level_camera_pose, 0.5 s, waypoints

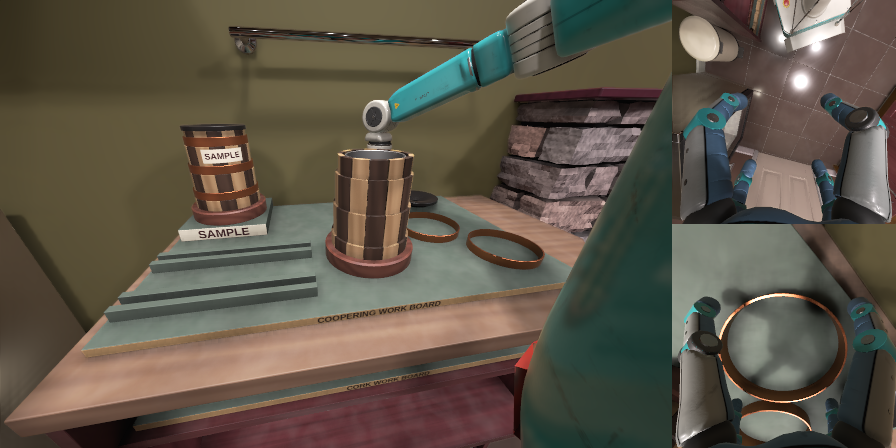R 106 219 580, 0 100 -1, 99 0 14, 126, tips 0 -83 117, 83 0 116, 0 83 117, -83 0 116. L -420 -26 -187, 0 100 1, 96 0 -28, 102, tips 0 58 123, 58 0 123, 0 -58 123, -58 0 123. Base. Head -46 26. Camera 256, 0 43 90, 100 0 0
R526555395500600499599500514126t500500500i500500500m500500500r500500500 L395494203500600501596500472102t500500500i500500500m500500500r500500500 B500500500 E500500

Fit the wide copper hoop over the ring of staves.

R526558395500600499599500514121t500513506i479500509m500478509r520500509 Li500500501m500500501r500500501
